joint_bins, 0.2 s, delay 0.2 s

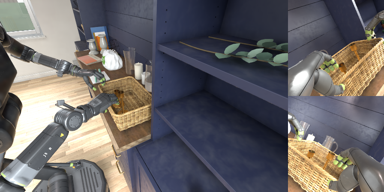R joints -10 24 -26 125 6 -30 22, 383 -57 154, 47 42 -78, 76 25 60, 44, tips 15 17 124, 21 76 126, 4 76 125, -12 77 122, -27 79 109. L joints 4 60 -40 125 -2 -20 62, 386 157 151, 38 -39 -84, -78 35 -52, 47, tips 15 -16 124, 21 -78 126, 4 -77 125, -12 -78 122, -27 -80 109. Torso joints 366. Camera 283 -618 584, 38 72 -57, 88 -48 -2

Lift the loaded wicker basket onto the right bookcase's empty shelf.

128 128 128 128 127 127 128 117 128 128 128 128 128 128 128 128 128 128 128 128 128 128 128 127 128 128 128 127 128 128 124 128 128 128 128 128 128 128 128 128 128 128 128 128 128 128 128
